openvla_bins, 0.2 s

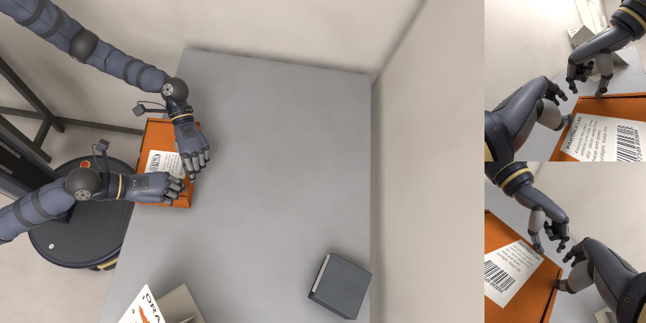R -176 75 865, 41 34 85, 91 -25 -34, 28, tips 16 13 125, 15 69 126, 6 43 74, -10 40 66, -21 39 59. L -142 34 888, 0 85 53, -45 -47 76, 18, tips 12 -24 124, 15 -69 126, 6 -44 74, -10 -40 66, -22 -39 60. Base. Camera 1732, 2 -41 -91

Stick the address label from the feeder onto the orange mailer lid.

137 130 127 128 128 128 97 127 130 128 128 128 128 128 128 128 128 128 128 128 128 128 137 130 128 128 128 128 63 128 128 128 128 128 128 128 128 128 128 128 128 128 128 128 128 128 128
